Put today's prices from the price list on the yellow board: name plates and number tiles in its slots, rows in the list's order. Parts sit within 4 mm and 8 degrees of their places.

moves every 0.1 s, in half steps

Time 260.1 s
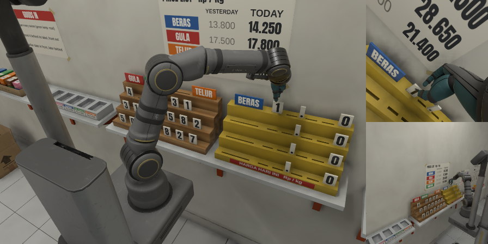C535 R568621447505600508554491584006t513526604i513553606m505537562e480572403

R421470507
R400482529
R389494547
R386502555
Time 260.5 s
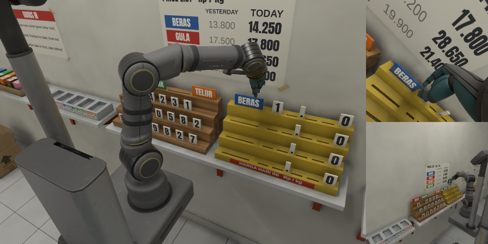C535 R550618452506600508554490584006t513526604i513553606m505537562e466567396

R388508559
R388510559
R388508559500500502500
R388508559
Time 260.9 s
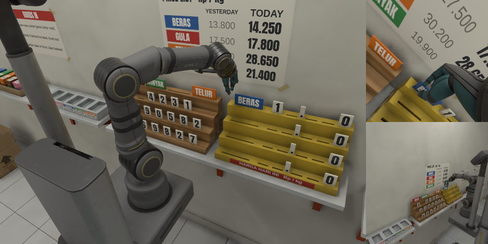C535 R531619461505600508554491584006t513526604i513553606m505537562e454566389

R390508559
R390510559498500502500
R390508559498502502500
R388508559e464504498
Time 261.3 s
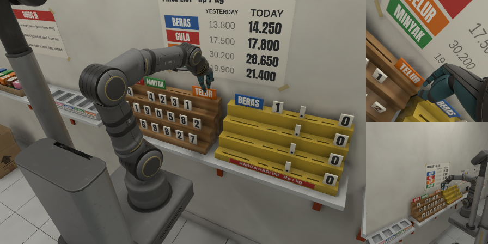C535 R508621473505600507554492583006t513526604i513553606m505537562e447567385

R388508559
R390510557
R390510559500500502500
R390508559
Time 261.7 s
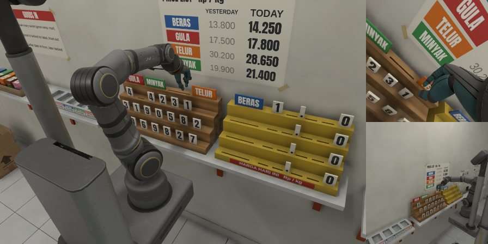C535 R486623484505600506555492583006t513526604i513553606m505537562e442568386

R388508559500502502500
R388510559
R390510559500502502500
R394510557
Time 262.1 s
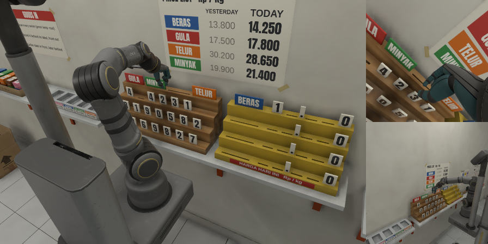C535 R465625495505600505556493583006t513526604i513553606m505537562e441568391

R415506546e522498538
R436506534e530498532
R452506525500500502500e534498530
R456500523e524498528
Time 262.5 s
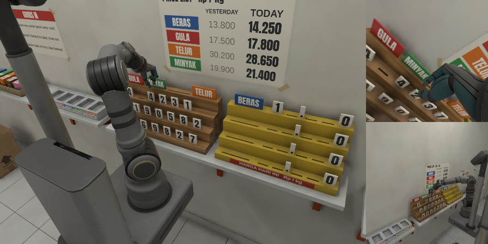C535 R453626501504600505556493582006t513526604i513553606m505537562e446567398

R456498525502500502500e476506522
R433500536e420520527
R409508548e395534541
R394512559e400544555
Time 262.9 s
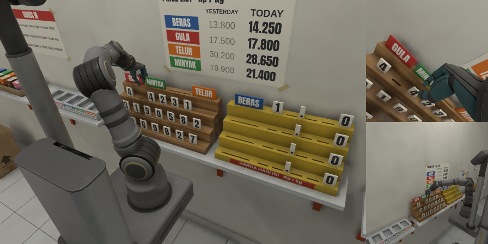C535 R439626508504600506556493582006t513526604i513553606m505537562e436570403

R394514563e418552563
R405516566500500502500e433556568
R421520567e447558571
R454528563e468550564
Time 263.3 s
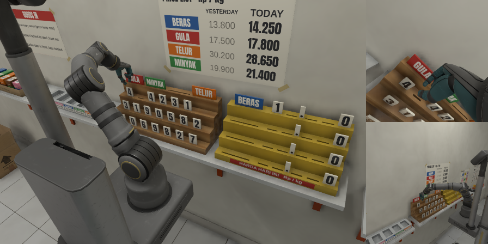C535 R423629519504600505557494582006t513526604i513553606m505537562e422580416

R484532555
R503530538
R509526521
R506520506
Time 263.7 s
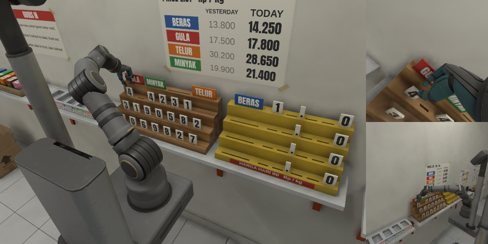C535 R421635526504600505557494582006t513526604i513553606m505537562e420586423

R504514500500500500500
hold
hold
hold
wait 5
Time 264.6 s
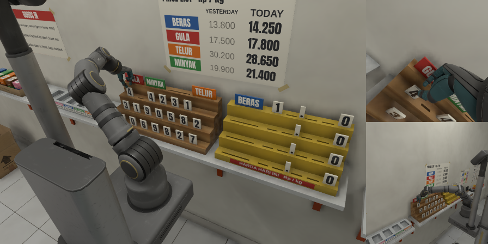C535 R422637527504600505557494582006t513526604i513553606m505537562e420587423

R502514500t500505500i501494500
R502528498
R502530498i501493500
R502522500t500504500i501493499
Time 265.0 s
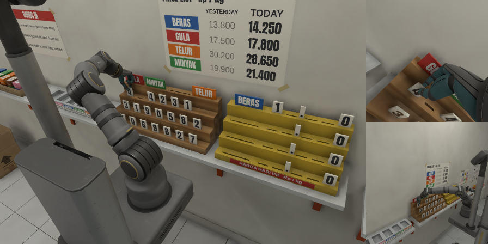C535 R422642526504600505557494582000t513531604i514547606m505537562e419588423

R504512500t500504500
Rt500501500i500497499
Rt500501499m500500499
R502500500m500500498
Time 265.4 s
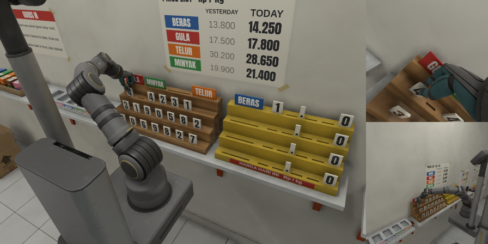C535 R422643526504600505557494582000t513530605i514545606m505537562e418588423

hold
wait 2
R502496500
R502486500
R502474500
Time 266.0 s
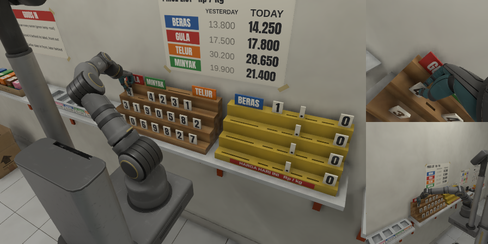C535 R422643526504600505557494582000t513530604i514545606m505537560e418588423

R502462498
R501456492
R498452474
R501452454
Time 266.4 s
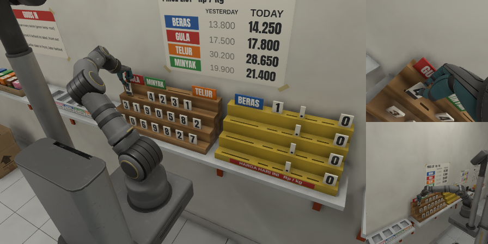C535 R421635525504600505557494582000t513530604i514545606m505537560e420586421

R528458438e526450440
R561468430e545442433
R591476432e561440432
R605482435e572446437
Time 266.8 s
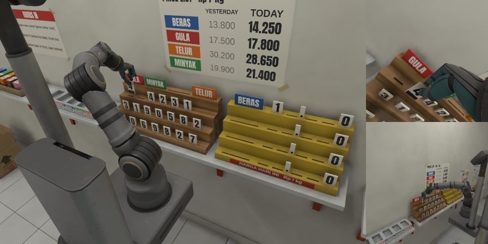C535 R430628513503600506556493582000t513530604i514545606m505537560e427576409

R610482439e586452442
R610482441e604460447
R598488450e587472456
R583496459e541488463
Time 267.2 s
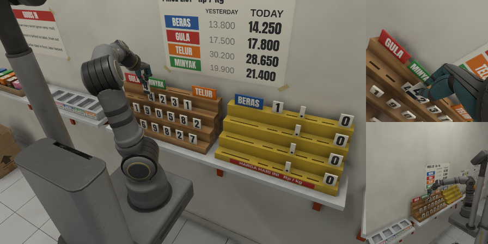C535 R447625503503600506556493582000t513530604i514545606m505537560e444568399

R571496465e494498464
R575488461
R593482452
R608482445
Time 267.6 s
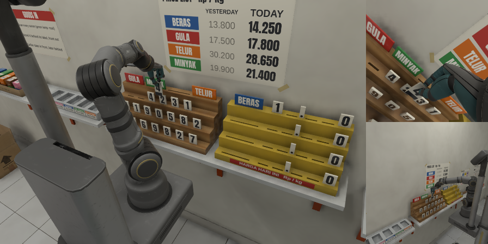C535 R464623495503600505556494582000t513530604i514545606m505537560e442568392

R614482443
R614482443
R616482442
R616484442
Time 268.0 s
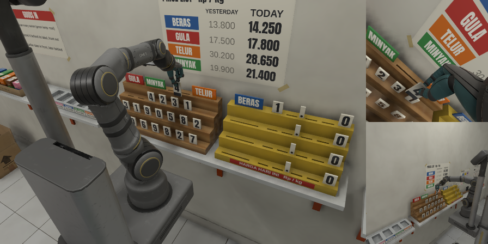C535 R484620485503600506556494582000t513530604i514545606m505537560e441568386

R614484441500502498500
R614484443
R614482441
R614484441
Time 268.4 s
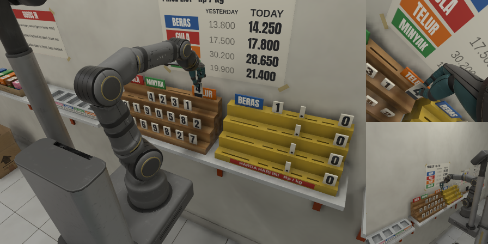C535 R503618475504600506557493582000t513530604i514545606m505537560e445567385

R614484441
R612484443
R612484443
R612484443
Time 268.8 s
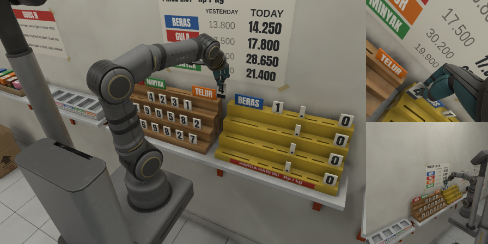C535 R526614463504600506557493582000t513530604i514545606m505537560e452566388

R614484443
R614484443
R614484443
R612484443
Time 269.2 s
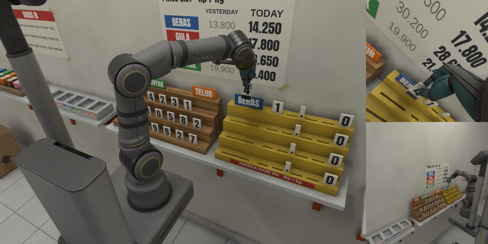C535 R545611454504600506557493582000t513530604i514545606m505537560e462567394

R612484443
R612488443
R614494447
R605508463
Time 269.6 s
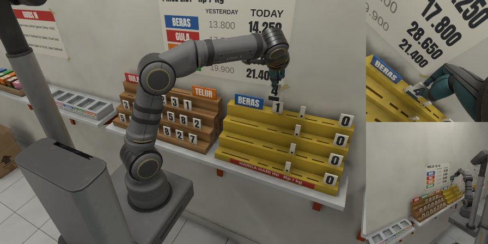C535 R568608442504600506557493582000t513530604i514545606m505537560e478571401

R591522484
R568536505
R543544517
R521546517
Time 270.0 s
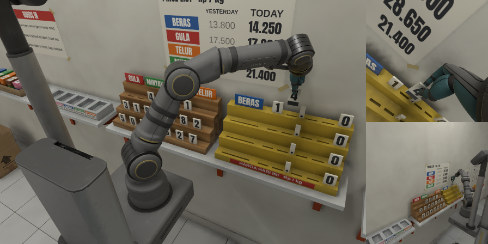C535 R582614441504600506557493582000t513530604i514545606m505537560e491578404

R507538511
R502526504
R500516500
R500510500
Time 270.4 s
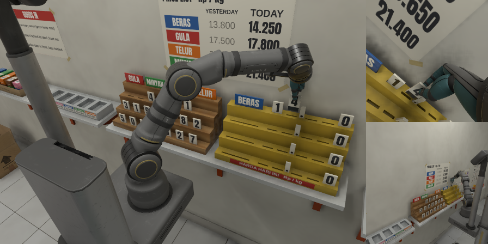C535 R583620442504600506557493582000t513530604i514545606m505537560e492578405

hold
hold
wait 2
R500500502502500500500
R500504502
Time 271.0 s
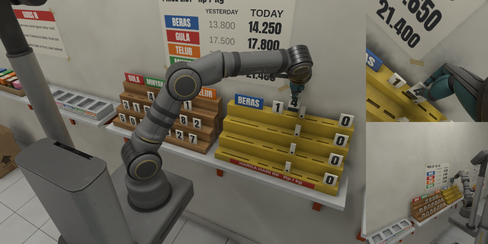C535 R583621442504600506557493582000t513530604i514545606m505537560e491578405

R502512504504500498500
R502518504504500496500
R502520502
R500518500
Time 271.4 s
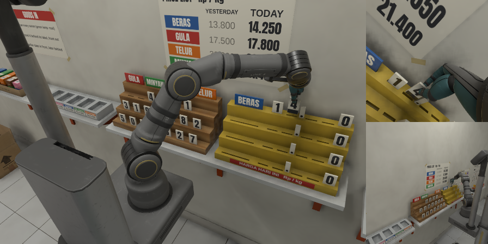C535 R583624443506599508557490582000t513530604i514545606m505537560e491578404

R500518500
R500520502
R500522502
R500522502
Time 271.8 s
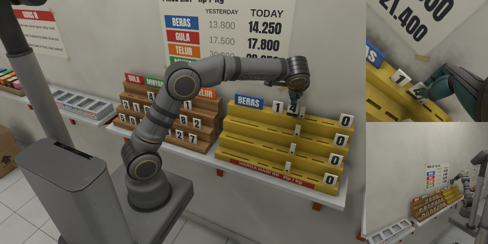C535 R583627443506599508557490582000t513530604i514545606m505537560e491578404

R502518500
R500514500
hold
hold
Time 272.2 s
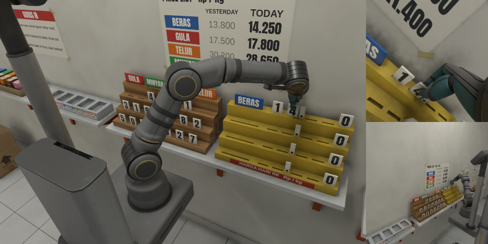C535 R583630443506599508557490582000t513530604i514545606m505537560e491578404

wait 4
R500502502
hold
hold
hold
R500500500i500499500
R500498500t500499500i500499500
Ri500501500
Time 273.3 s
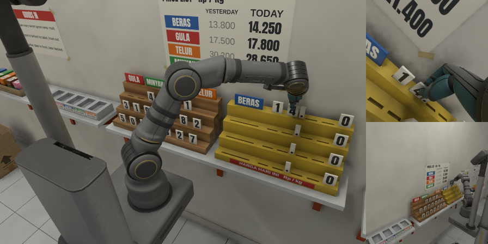C535 R583630443506599508557490582000t512529604i514545606m505537560e491578404

Rt500498500i500502500
Rt500498500i500503500
Rt500497500i499503500
R498498498t500497500i499506499m500500501
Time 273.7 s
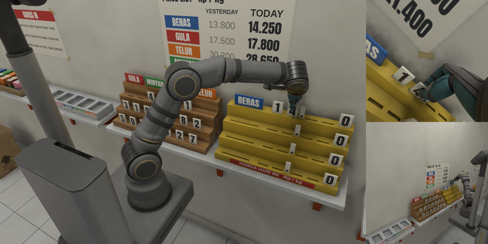C535 R583630443506599508557490582003t512527604i513548606m505537560e491578404

R498496498t500499500
R498486498m500500501
R498474498m500500501
R496460494
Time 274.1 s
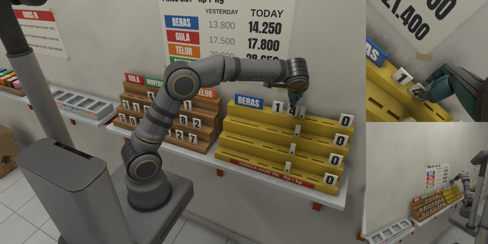C535 R583627442506599508557490582006t512526604i513552605m505537562e491578404

R491454489
R471454484
R449458487
R422466505
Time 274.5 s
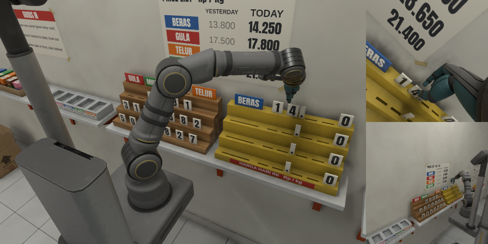C535 R578620440506599508557490582006t512526604i513553605m505537562e485574402

R402478530
R392488551
R390494561
R391498565
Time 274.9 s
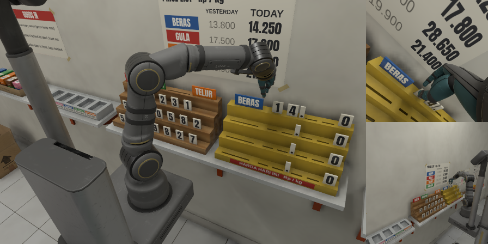C535 R556617449506599509557489581006t512526604i513553605m505537562e469568398

R393498567
R393498567
R393498567
R391498567498500502500
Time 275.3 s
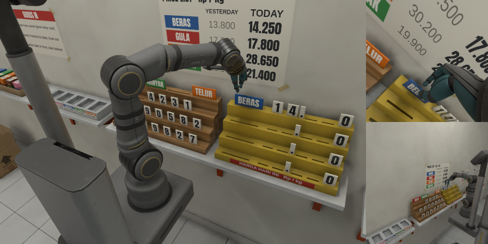C535 R536617461506599508557490581006t512526604i513553605m505537562e457566392

R393498567
R393498565
R393498565500498502500
R393498565
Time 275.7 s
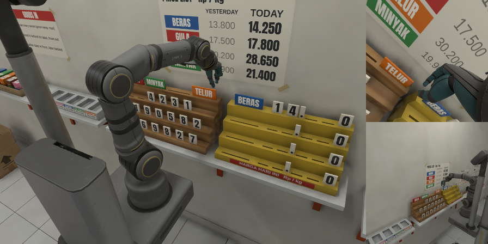C535 R516616473506600508557490582006t512526604i513553605m505537562e450567388

R393498567
R393498567498500502500
R393498567
R393498567
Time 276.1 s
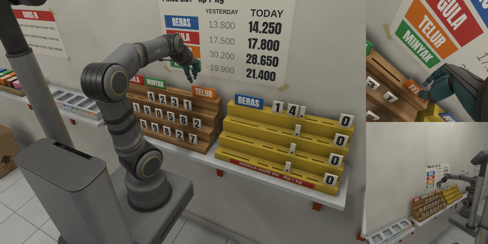C535 R495616485505600506557492582006t512526604i513553605m505537562e447567388

R393500567e497500522
R393498565500500502500
R395500565
R393498567
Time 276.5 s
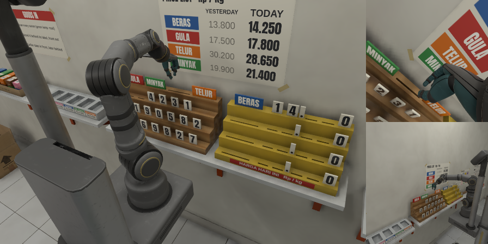C535 R475616497505600506557492582006t512526604i513553605m505537562e448567393

R393498567500498502500
R393498567
R393498565
R393498567502500502500
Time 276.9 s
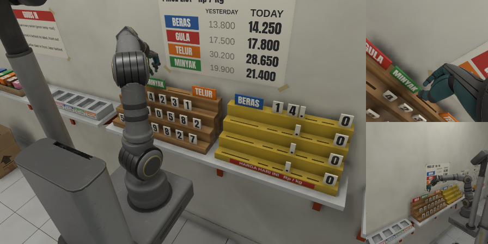C535 R455615509504600505556493582006t512526604i513553605m505537562e459568406

R395498567
R395500569
R397502569
R409510570
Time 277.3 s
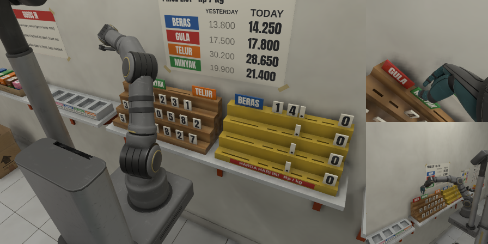C535 R435615522504600505557494582006t512526604i513553605m505537562e461576426

R427518569
R460528561
R489534551
R506532534
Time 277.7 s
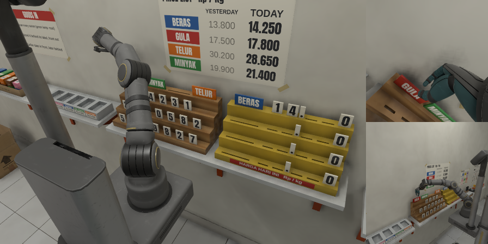C535 R428621533504600505557494582006t512526604i513553605m505537562e453587440

R509526519
R506518506
R504512500
hold
